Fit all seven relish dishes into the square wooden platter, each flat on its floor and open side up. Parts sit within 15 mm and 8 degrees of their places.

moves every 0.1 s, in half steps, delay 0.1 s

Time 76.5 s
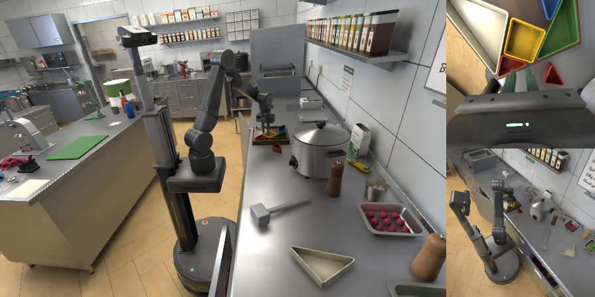C528 R559652576500600500583501445020e500527548

R532508426499524498500
R523512446500516500500
R514514465500510500500
R507510481
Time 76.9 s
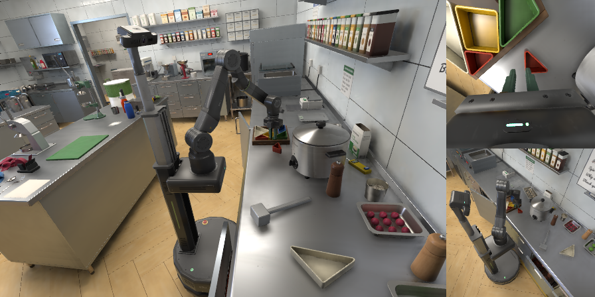C528 R567654560500600501572501430020e506528542

R500504493
hold
R497500499
hold
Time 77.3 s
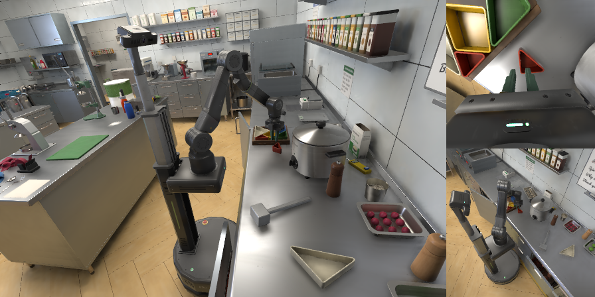C528 R568655557500600500570500429020e507528541

R499498498
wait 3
R497508499
R498518501
R498528501
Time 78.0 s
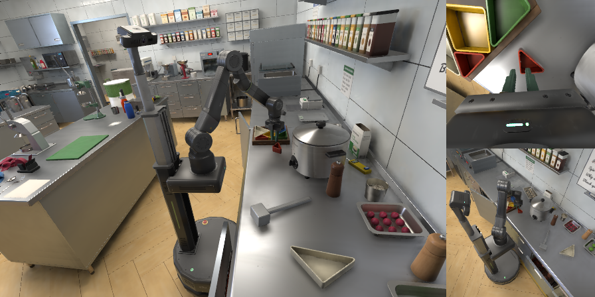C528 R568656557500600500570500429020e508529542

R499534498
R499536498
R497532499
R497520499
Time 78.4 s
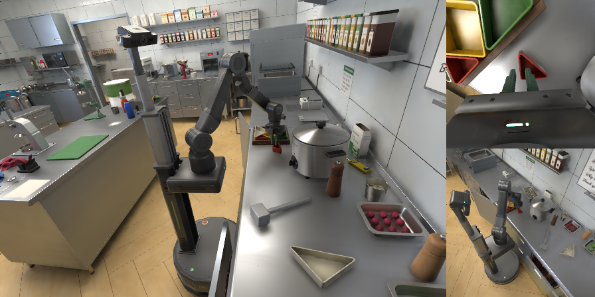C528 R568664558500600500570500429020e512532544

R498510497
hold
hold
R497498499
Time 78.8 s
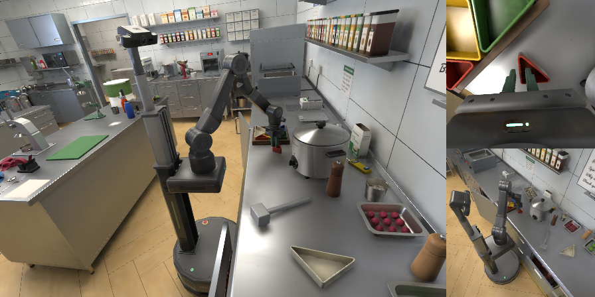C528 R568667558500600500570500429020e514534545

hold
hold
hold
R499498498500500500480
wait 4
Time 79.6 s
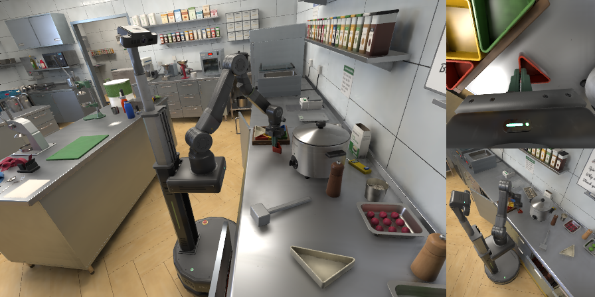C528 R568667558500600500570500429003e514534545

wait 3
R496486498
R497468499500502500500
R501440502
R509422511500504500500
R526424538500508500500
